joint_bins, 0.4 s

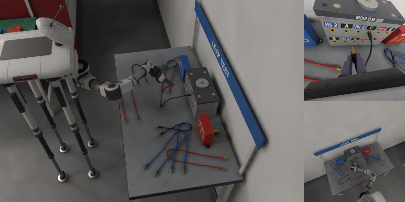R joints 58 107 -96 111 -125 69 56, 859 -78 146, 70 -27 -67, 0 -93 38, 14. Torso joints 631. Base. Camera 518 -1439 1621, 9 64 -76, 99 -16 -2

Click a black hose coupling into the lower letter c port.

118 113 110 106 108 117 125 0 128 128 128 128
